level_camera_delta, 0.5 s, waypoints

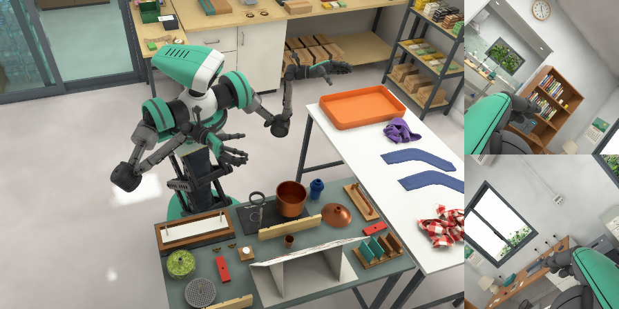R 46 912 958, 100 9 4, 5 -8 -100, 96, tips 15 -12 123, 21 106 124, 4 106 125, -13 107 122, -28 104 102. L 457 863 1339, 60 -2 -80, -75 33 -57, 96, tips 15 12 123, 21 -106 124, 4 -106 125, -13 -107 122, -28 -104 102. Base. Camera 1466, 0 71 71, 100 -1 0

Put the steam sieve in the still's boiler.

R497500500500500500500t500500500i500500500m500500500r500500500l500500500 L497499500500500500500t500500500i500500500m500500500r500500500l500500500 B528544462
